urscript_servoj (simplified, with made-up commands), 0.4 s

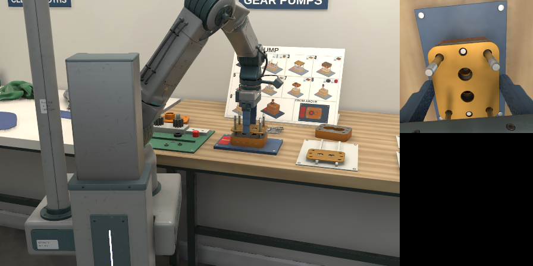R joints -78 -32 -114 114 -35 58 88, 334 -342 62, 0 0 -100, -95 30 0, 84. Torso joints 446. Camera -1068 -212 492, 95 2 -31, 2 -100 -1
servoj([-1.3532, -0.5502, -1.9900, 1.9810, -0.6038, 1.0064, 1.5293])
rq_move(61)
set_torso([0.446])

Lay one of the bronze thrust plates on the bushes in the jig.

servoj([-1.3665, -0.5628, -2.0073, 1.9923, -0.6219, 0.9865, 1.5437])
rq_move(85)
